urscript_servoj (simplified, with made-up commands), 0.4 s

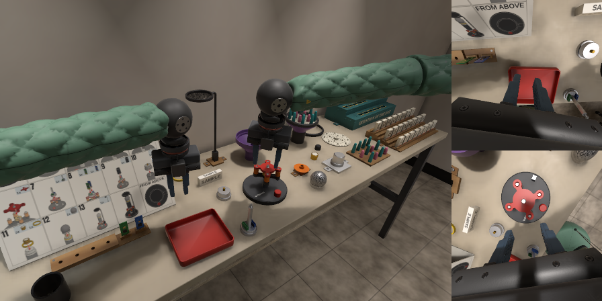R joints 116 34 -105 116 -78 84 -66, 666 -53 151, 10 -7 -99, -57 -82 0, 50. L joints 113 52 -105 121 103 -86 65, 644 207 121, -1 -1 -100, -2 -100 1, 24. Torso joints 464. Camera 104 273 587, 80 -28 -54, -31 -95 4
right: servoj([2.0181, 0.5984, -1.8266, 2.0296, -1.3636, 1.4611, -1.1569])
right: rq_move(139)
left: servoj([1.9709, 0.9153, -1.8337, 2.1166, 1.8060, -1.4929, 1.1398])
left: rq_move(198)
set_torso([0.464])

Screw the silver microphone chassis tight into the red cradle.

right: servoj([2.0762, 0.5316, -1.8739, 2.0443, -1.2298, 1.4279, -0.2710])
left: servoj([1.9724, 0.9154, -1.8339, 2.1179, 1.8042, -1.4947, 1.1403])
